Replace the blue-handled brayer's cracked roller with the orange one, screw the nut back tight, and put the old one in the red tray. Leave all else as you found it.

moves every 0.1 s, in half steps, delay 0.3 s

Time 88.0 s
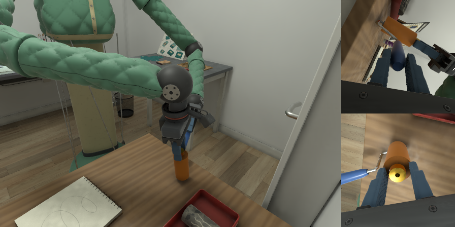C528 R509591357512599507489508401034e379515380 L518599393480512403517403484023e536553567

R496496501485388492500
R499496501485384492500
R499496501486386494500
R497496503488388492500e522500510
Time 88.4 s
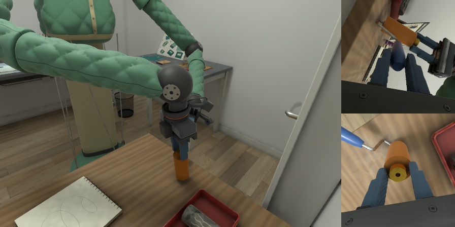C528 R509591357513599507557498418034e379513378 L518599393480512403517403484023e536553567

R497494500486386491500
R496496501485386492500
R497496500485388492500
R499496501485388492500
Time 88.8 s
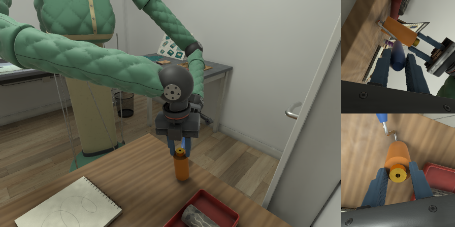C528 R509591357512599507599488497034e380510377 L518599393480512403517403484023e536553567

R497498503488394492500
R497496503490430495500
hold
hold
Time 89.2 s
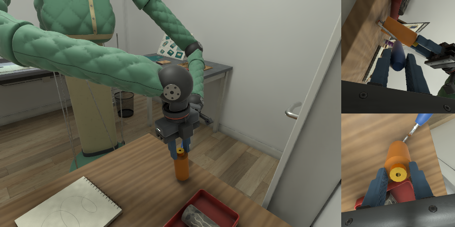C528 R509591357513599507576486564034e380507377 L518599393480512403517403484023e536553567

R496496501500500500466
hold
hold
hold
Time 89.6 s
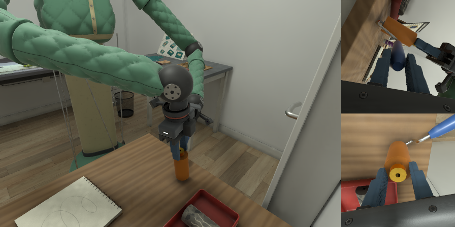C528 R509591357512599506552488584034e380506376 L518599393480512403517403484023e536553567

hold
hold
R499496501507546502500
R499496501512592505500
R497496500515614508500
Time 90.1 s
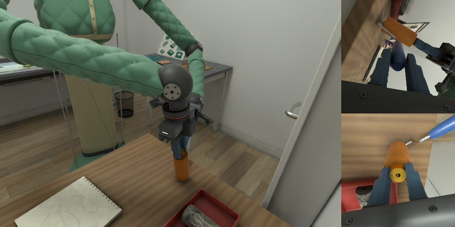C528 R509591357512599506552488584023e380506376 L518599393480512403517403484023e536553567

R497498500515612508500
R496498501514612506500
R496498501514616506500e516524515
R497498500514614506500
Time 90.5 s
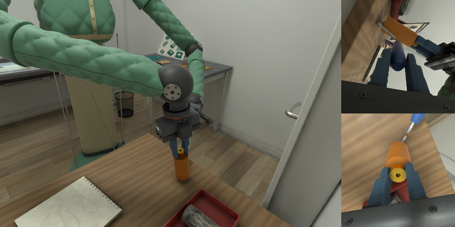C528 R509591357512599507595487528023e380508377 L518599393480512403517403484023e536553567

R499498501515616508500
R499498501514614506500
R499498501514616506500
R496498501514614506500
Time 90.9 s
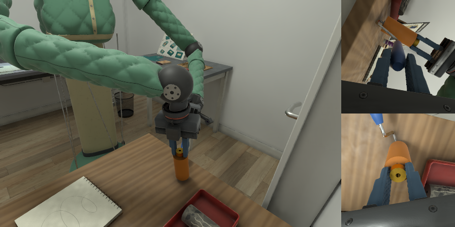C528 R509591357512599507585493448023e380511378 L518599393480512403516403484023e536553567

R497498500514614506500
R497498500512612508500e517524519
R499498501512612508500
R497498503512612508500
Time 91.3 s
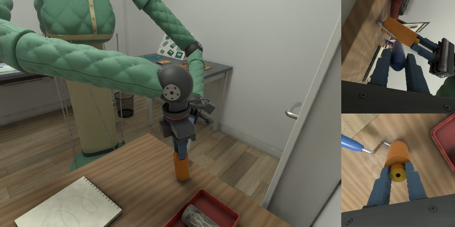C528 R509591357512599507529503404023e379513379 L518599393480512403516403484023e536553567

R499498501514616506500
R497498500515616508500
R496498501515614508500
R497498503512614508500
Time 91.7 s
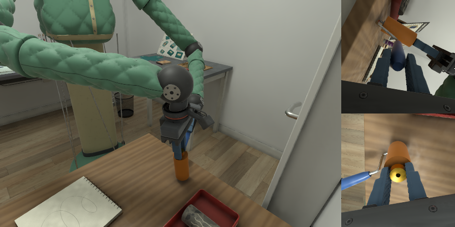C528 R509591357512599507450512414023e379518380 L518599393480512403517403484023e536554567

R499498501514616509500
R499498501515614508500e523526525
R496498501514614506500
R496498501514614506500
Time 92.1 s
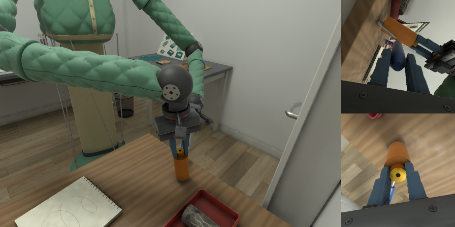C528 R509591357512599507401513490023e379522383 L518599393480512403517403484023e536553567

R497498500515614508500
R499498501515616508500
R499498501512608508511
R499498501508570503500
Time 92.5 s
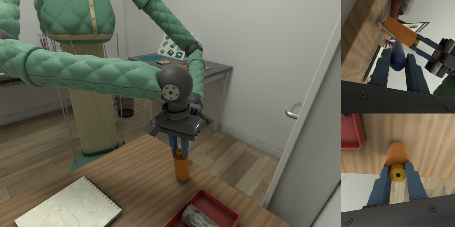C528 R509592357512599507425504566023e379527386 L518599393480512403516403484023e536553567

R499498501503528500500
hold
hold
hold
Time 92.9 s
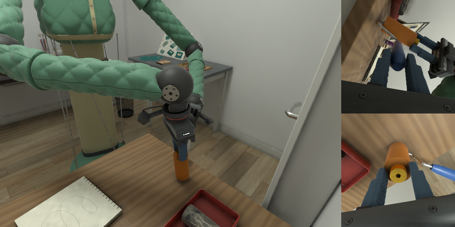C528 R509592357512599507468497595034e380531388 L518599393480512403517403484023e536553567

R496496501495454497500
R496496501489408494500
R497494500485386492500
R499496501485386492500
R499496501485384492500
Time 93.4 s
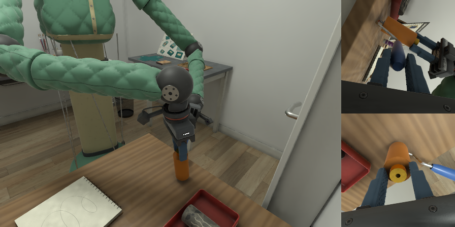C528 R509592357512599507458499591034e380530388 L518599393480512403517403484023e536553567

R496496501486388491500
R496496501486386491500
R497496500486386491500e520484501
R499496501485384492500
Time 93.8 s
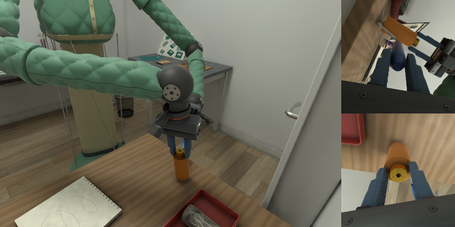C528 R509592357512599507403510521034e379523383 L518599393480512403517403484023e536553567

R497496503485384492500
R496494501486388491500
R497496500486388491500
R497498500485386492500
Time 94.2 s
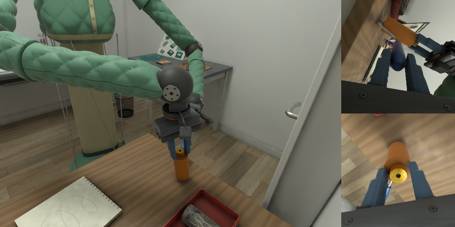C528 R509592357512599507420514441034e379519381 L518599393480512403517403484023e536553567

R499496501485386492500
R497494503486388491500
R497496503488386492500
R496496501485386492500
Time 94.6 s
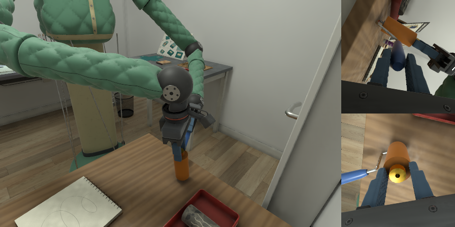C528 R509592357512599506489508401034e379515379 L518599393480512403517403484023e536553567

R499496501485386492500
R497496500485386492500e521498508
R497496503485384492500
R497496503488386492500
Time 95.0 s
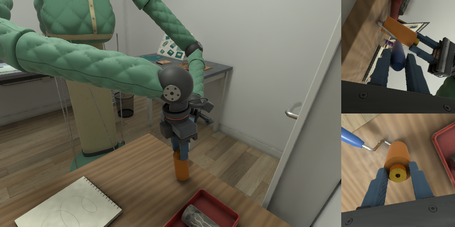C528 R509592357513599507565497424034e380511378 L518599393480512403517403484023e536553567

R499496501486384491500
R497496500485386492500
R496496501485388492500
R496496501485388492500
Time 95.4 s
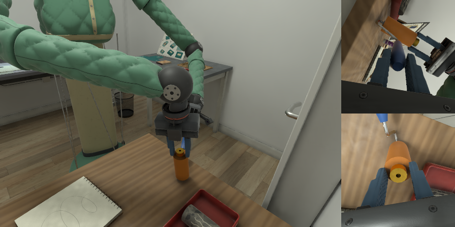C528 R509592357512599507599488497034e380510377 L518599393480512403517403484023e536553567

R496498501486394494500
R499496501492432497500
R499496501497474497500
hold
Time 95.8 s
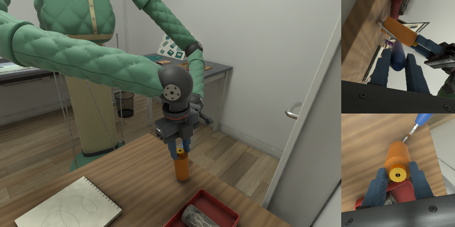C528 R509592357513599507569487571034e380507376 L518599393480512403517403484023e536553567

R496496501500500500466
hold
hold
hold
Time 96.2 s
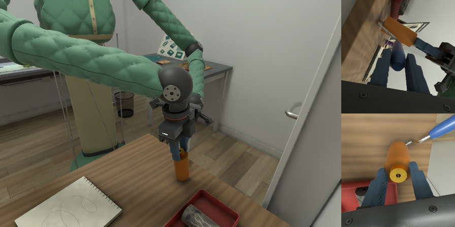C528 R509592357513599507553487584034e380507376 L518599393480512403517403484023e536553567

hold
hold
R497496500505546503500
R497496500511590506500
R497496500514610506500
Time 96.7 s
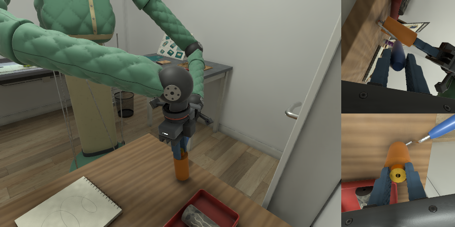C528 R509592357512599507553488584023e380506376 L518599393480512403517403484023e536553567

R497496500514614506500
R496496501515616508500
R496496501514614509500e519522518
R497496503514616509500
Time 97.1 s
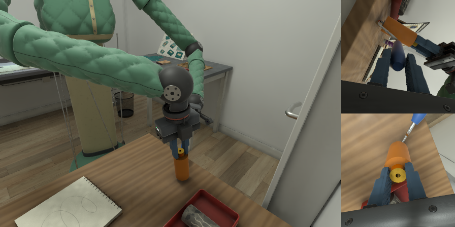C528 R509592357512599507592486537023e380508377 L518599393480512403517403484023e536553567

R499496501514614506500
R499496501514612506500
R499496501514614506500
R497496503512614508500 L496498501
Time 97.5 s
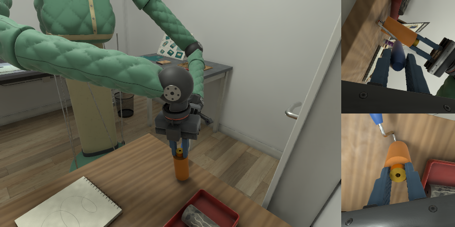C528 R509592357512599507585493448022e380511378 L518599393480512403517403484023e536553567

R499496501514614506500
R497496500514614506500
R497496500514614506500
R497496500512614508500e516526521
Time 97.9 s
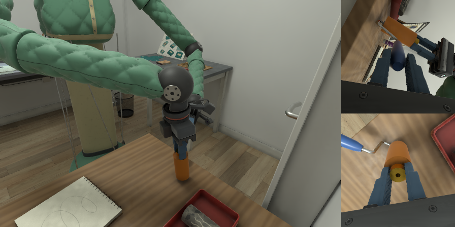C528 R509592357512599507519505402022e380514379 L518599393480512403517403485023e536554567

R499496501512614508500
R499496501512614508500
R497498500512612508500
R496498501512614508500
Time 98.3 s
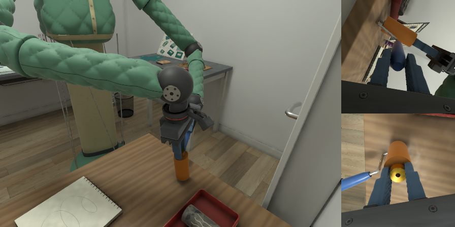C528 R509592357512599507441513421022e379519381 L518599392480512403517403485023e536554567

R496498501512614508500
R497498500512614508500
R497498500515614508500
R497498500515614508500
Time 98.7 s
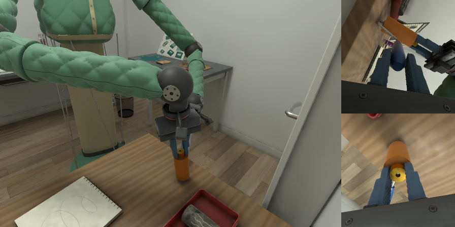C528 R509592357512599507401513490022e379523383 L518599393480512403517403485023e536554567

R496498501514614509500
R496498501512612508500
R497498500512606508512e524524527
R497498500507568505500
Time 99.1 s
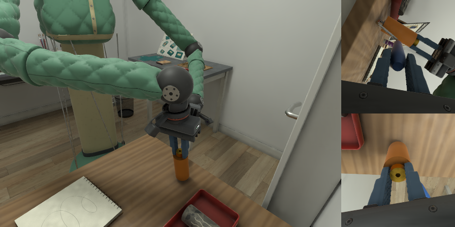C528 R509592357512599507420506559022e379526385 L518599392480512403517403484023e536554567

hold
R497498503500504500500
hold
hold
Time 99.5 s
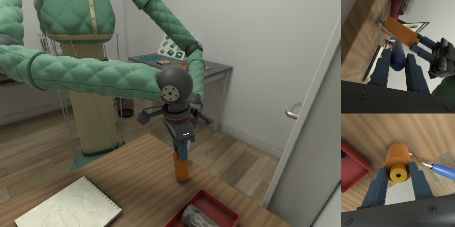C528 R509592357512599507468498595034e380531388 L518599392480512403517403484023e536553567

R499496501495456497500
R499496501489412494500
R499498501486392491500
R497498503486390491500
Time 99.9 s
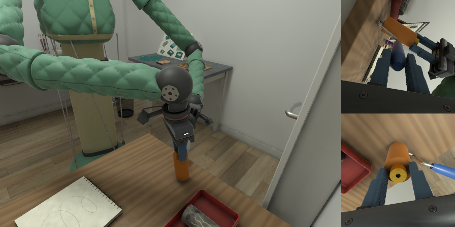C528 R509592357512599507458499591034e380530388 L518599393480512403517403484023e536554567

R496498501485388492500
R497498500485388492500
R497498500486390494500
R497498503486392494500
